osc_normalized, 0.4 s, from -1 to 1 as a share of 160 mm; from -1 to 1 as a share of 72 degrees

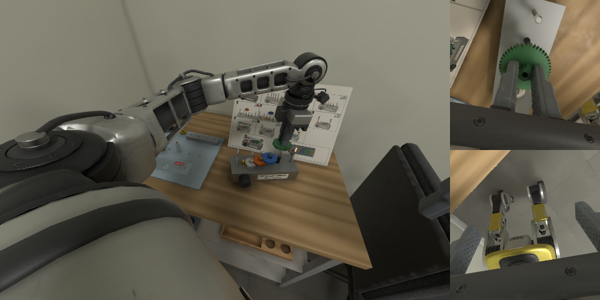R 300 -100 324, 0 0 -100, 0 -100 0, 110. L 502 193 158, -1 0 -100, -67 -74 1, 16. Base. Head 45 43. Camera 99 58 467, 52 52 -68, 71 -71 0

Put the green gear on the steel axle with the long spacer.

[0.000, 0.000, 0.000, 0.000, 0.000, 0.000, -1.00, 0.015, -0.035, -0.075, -0.002, -0.002, -0.001, 1.00, 0.000, 0.000, 0.000, 0.000, 0.000]
